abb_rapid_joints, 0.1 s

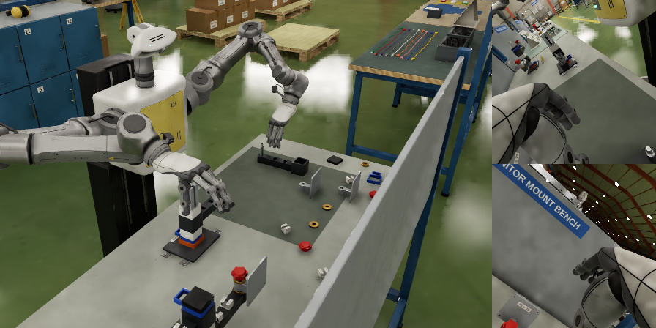R joints 72 109 -63 135 50 -49 70, 586 -408 345, 45 -6 -89, 89 1 45, 104, tips 9 -10 133, 25 112 135, 6 113 135, -11 113 131. L joints 66 109 -66 137 136 -54 -58, 381 333 137, -4 -2 -100, -4 100 -1, 46, tips 14 -20 134, 25 -81 136, 6 -82 136, -11 -83 131. Torso joints 621. Base. Camera 1091 -1094 940, -44 75 -50, 86 51 1
T_ROB_R: MoveAbsJ [72.5,109.3,-62.9,134.9,50.2,-48.6,69.6], vmax, fine, tool0;
T_ROB_R: g_MoveTo 103.7;
T_ROB_R: Set_thumb [8.7,-10.1,133.0];
T_ROB_R: Set_index [24.9,112.3,134.9];
T_ROB_R: Set_middle [6.5,112.7,135.3];
T_ROB_R: Set_ring [-11.4,113.2,131.3];
T_ROB_L: MoveAbsJ [66.3,109.1,-66.2,136.7,136.3,-54.4,-57.7], vmax, fine, tool0;
T_ROB_L: g_MoveTo 45.6;
T_ROB_L: Set_thumb [13.5,-19.7,133.8];
T_ROB_L: Set_index [24.5,-81.2,135.9];
T_ROB_L: Set_middle [6.1,-81.7,135.7];
T_ROB_L: Set_ring [-11.3,-82.6,131.4];
Set_torso [621.1];
Set_base [0.0,0.0,0.0];

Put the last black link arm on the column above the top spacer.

T_ROB_R: MoveAbsJ [72.5,109.2,-62.9,134.9,50.2,-48.7,69.5], vmax, fine, tool0;
T_ROB_R: Set_thumb [8.8,-9.9,133.1];
T_ROB_R: Set_index [24.9,112.2,134.9];
T_ROB_R: Set_middle [6.5,112.7,135.4];
T_ROB_R: Set_ring [-11.4,113.1,131.4];
T_ROB_L: MoveAbsJ [61.0,109.9,-69.9,133.8,134.4,-51.4,-66.8], vmax, fine, tool0;
T_ROB_L: g_MoveTo 45.4;
T_ROB_L: Set_thumb [13.7,-19.5,134.2];
T_ROB_L: Set_middle [6.2,-81.8,134.8];
T_ROB_L: Set_ring [-11.3,-82.4,131.4];
Set_base [-0.1,-0.2,0.0];
